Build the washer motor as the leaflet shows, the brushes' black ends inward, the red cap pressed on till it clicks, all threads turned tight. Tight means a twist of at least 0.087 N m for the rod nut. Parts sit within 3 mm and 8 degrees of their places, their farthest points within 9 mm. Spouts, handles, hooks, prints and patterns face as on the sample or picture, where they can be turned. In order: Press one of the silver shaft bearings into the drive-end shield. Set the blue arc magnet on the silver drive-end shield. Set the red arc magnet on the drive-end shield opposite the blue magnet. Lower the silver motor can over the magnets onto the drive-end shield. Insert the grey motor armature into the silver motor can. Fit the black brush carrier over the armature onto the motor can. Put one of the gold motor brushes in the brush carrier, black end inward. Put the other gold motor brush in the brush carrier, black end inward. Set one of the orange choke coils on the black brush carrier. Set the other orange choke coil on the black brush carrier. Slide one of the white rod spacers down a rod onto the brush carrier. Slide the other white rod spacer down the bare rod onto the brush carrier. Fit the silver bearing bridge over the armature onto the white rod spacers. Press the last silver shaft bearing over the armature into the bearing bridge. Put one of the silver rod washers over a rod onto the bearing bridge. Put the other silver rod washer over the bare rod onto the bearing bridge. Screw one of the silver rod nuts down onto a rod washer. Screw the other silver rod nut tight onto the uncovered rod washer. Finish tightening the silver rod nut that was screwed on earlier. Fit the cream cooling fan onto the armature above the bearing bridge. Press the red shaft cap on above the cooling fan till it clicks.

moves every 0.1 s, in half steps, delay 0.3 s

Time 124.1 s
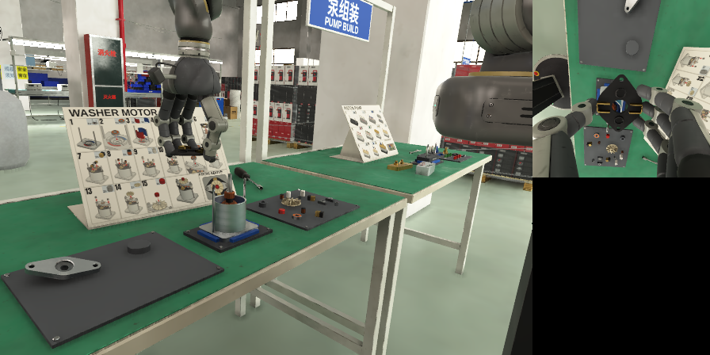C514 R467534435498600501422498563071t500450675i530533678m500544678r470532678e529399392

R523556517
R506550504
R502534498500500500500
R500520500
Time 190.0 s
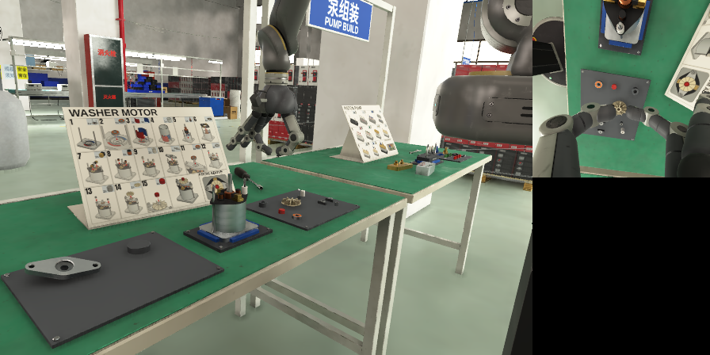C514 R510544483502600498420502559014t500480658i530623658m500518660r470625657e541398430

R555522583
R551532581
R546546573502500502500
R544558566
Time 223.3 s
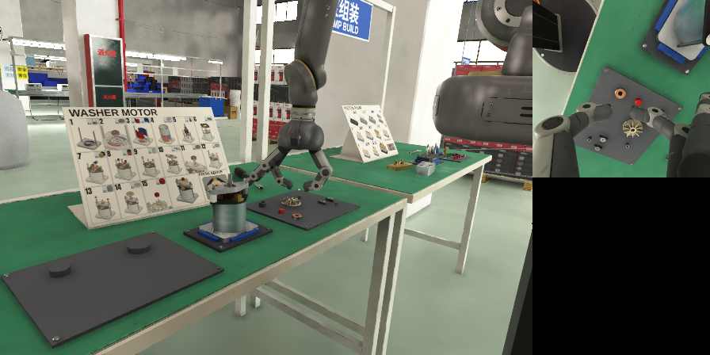C514 R525566471501600499404501529026t500474658i530625657m500523660r470622659e543404442

R500508498502498500500
hold
R502500500
hold
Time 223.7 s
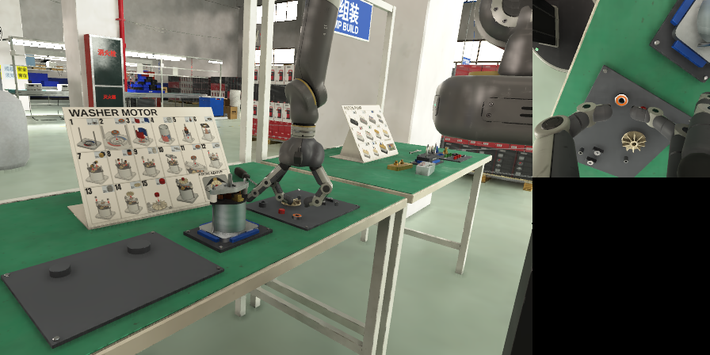C514 R525575471500600500403500525026t500474658i530624658m500524660r470622659e541411448

R500502500
R498506500
R498512502
R498520502
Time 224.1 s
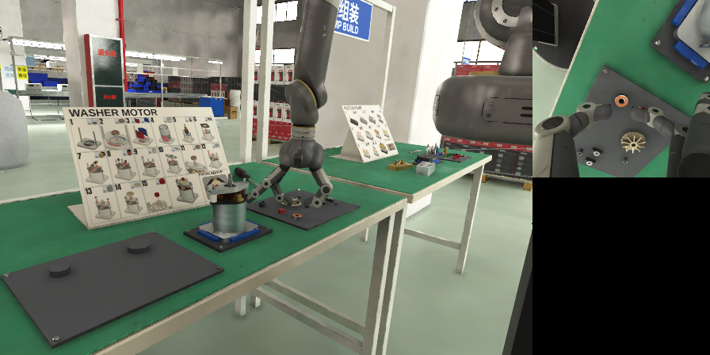C514 R525575471500600500403500524026t500474658i530624658m500524660r470622659e541411448

R498524502
R498522502
R500518500
R500510500
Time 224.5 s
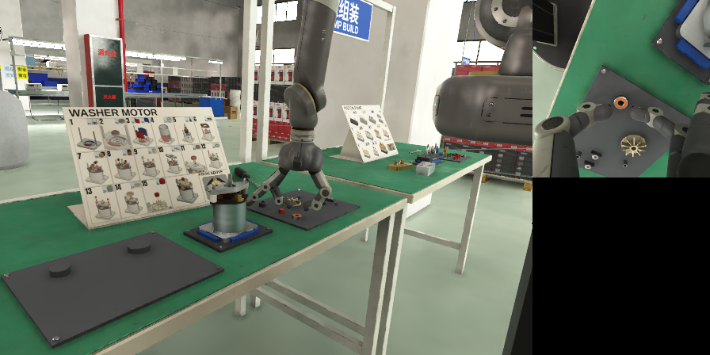C514 R525578471500600500403500524026t500474658i530624658m500524660r470622659e540413450

R500506500
hold
hold
R500500500t500505500m500496501r500502498
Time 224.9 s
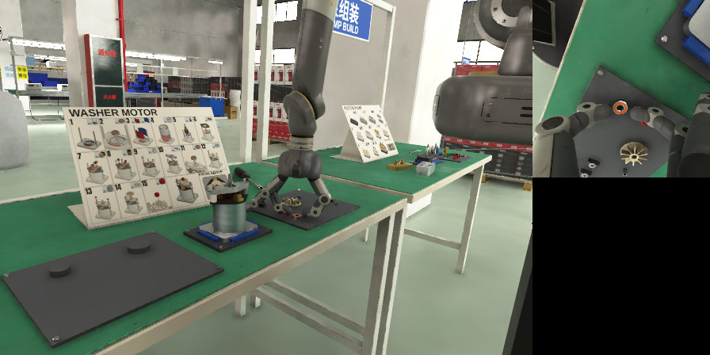C514 R525582472500600500403500524026t500474658i530624658m500524660r470622659e538417452

hold
Rt500505500m500495500
Rt500504500m500494500r500503497
Rt500503500m500494500
Rt500499499m500497499
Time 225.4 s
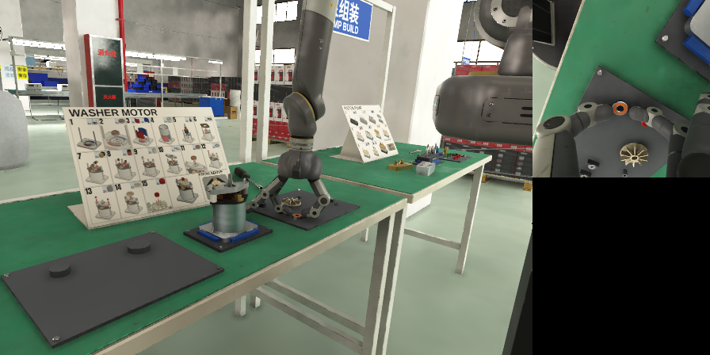C514 R525582471500600500403500524021t500477658i530624658m500521661r470622660e538417452

Rt500502497i500498502m500493496r500501499
Rt500505495i500494505m500490493r500497503
R500502500t500507496i500490508m500489494r500493505
Rt500509496i500491507m500488494r500492506
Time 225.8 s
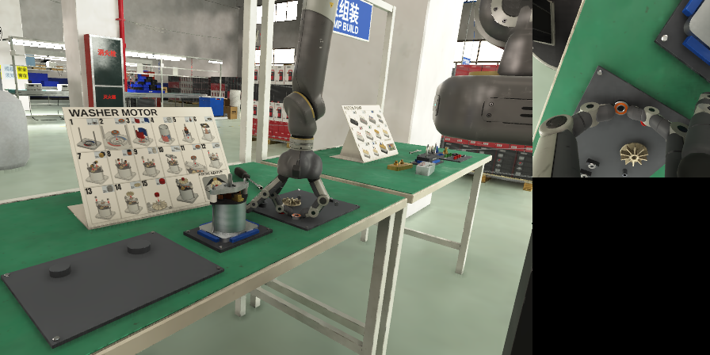C514 R525582472500600500403500524017t500478659i530624658m500519661r470621660e538417452

Ri500492506r500492506
Ri500492505r500492505
Ri500492505r500492505
R502500498i500492505r500494504
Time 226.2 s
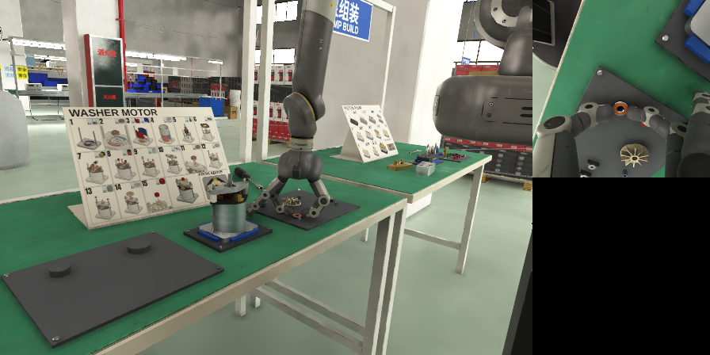C514 R525582471500600500403500524017t500477658i530616665m500518660r470615665e538417452

R502494498i500492505r500492505
R502484500i500492504r500492505
R502468500
R500448500r500495503
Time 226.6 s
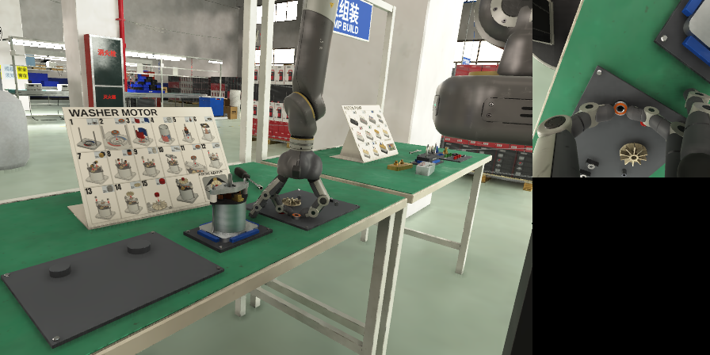C514 R524582471499600501403499524017t500478658i530607670m500518660r470611668e539417452

R498426498500502500500i500496502r500495502
R496410498500504500500
R492404494498506498500
R483402491498508498500i500498501r500496502e522438427
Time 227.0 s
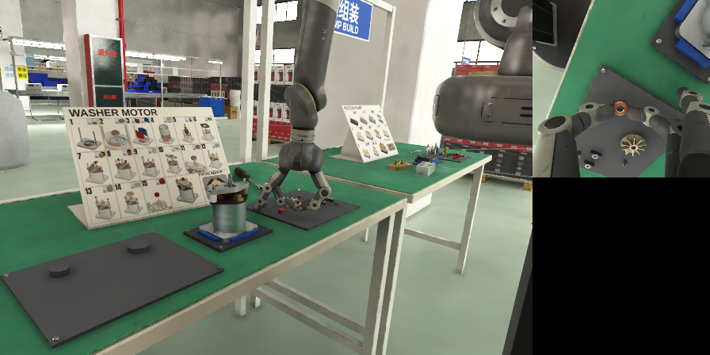C514 R525575471500600500403500524017t500478658i530598675m500518660r470603673e541411448

R473404484500508498500
R460410474500508498500
R444426467500508498500
R430444460498508500500
